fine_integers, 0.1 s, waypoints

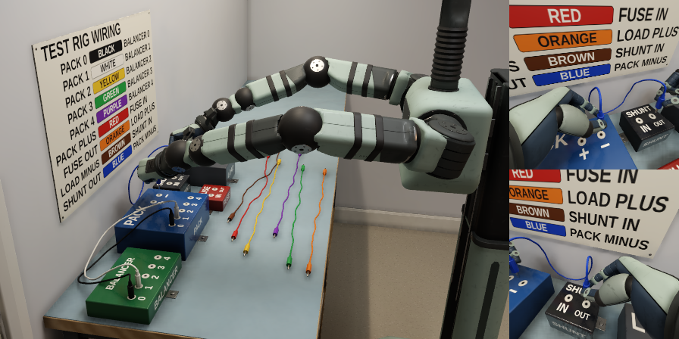R 741 -47 118, 9 69 -72, 100 -9 4, 0, tips 14 31 105, 13 49 106, 5 38 53, -9 36 47. L 732 110 133, 6 -71 -70, -100 -8 -1, 1, tips 12 -31 105, 13 -51 106, 6 -38 55, -8 -36 48. Base. Camera 265 1253 678, 17 -90 -40, -98 -19 1
74105,-4709,11826,-18548,-17236,-7918,17,1378,3094,10484,1303,4924,10647,537,3817,5262,-861,3584,4695,73239,10964,13320,18332,-16990,7793,94,1195,-3057,10464,1294,-5062,10590,562,-3759,5474,-835,-3593,4835,0,0,0

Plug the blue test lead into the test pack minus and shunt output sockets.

74325,-4856,10092,-18537,-17510,-8272,0,1385,4694,9884,1569,3095,9951,533,3761,5280,-858,3541,4729,73478,10797,11591,18332,-16988,7784,0,1299,-3834,10249,1395,-4237,10321,559,-3763,5435,-831,-3594,4785,4,-23,-2
